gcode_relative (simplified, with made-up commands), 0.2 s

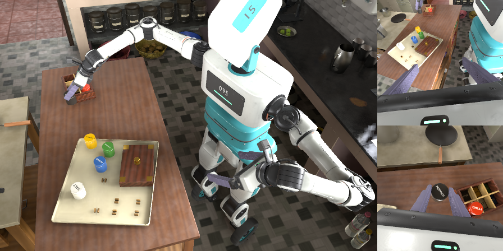R 549 -617 147, 49 -37 -79, -61 -79 0, 49. L 340 234 337, 2 -76 -65, -100 -3 0, 128. Base. Camera 819 601 1164, -44 -52 -74, -79 62 3

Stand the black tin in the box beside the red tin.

T1 G91 G1 X-19.0 Y-42.0 Z-0.4 A-0.1 B0.3 C-3.9 S44.3
